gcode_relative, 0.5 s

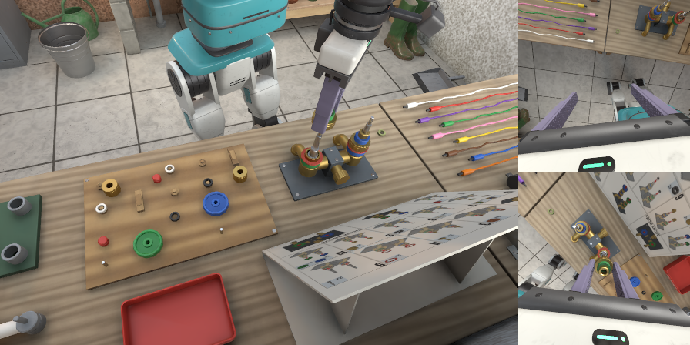R 535 -125 1044, 0 0 -100, 45 -89 0, 42. L 341 228 1179, 0 0 -100, 0 -100 0, 128. Base. Camera 771 -459 1429, -43 36 -83, 57 82 6

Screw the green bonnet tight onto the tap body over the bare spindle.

T1 G91 G1 X0.7 Y0.4 Z-35.4 A0.0 B0.0 C0.0 S32.1
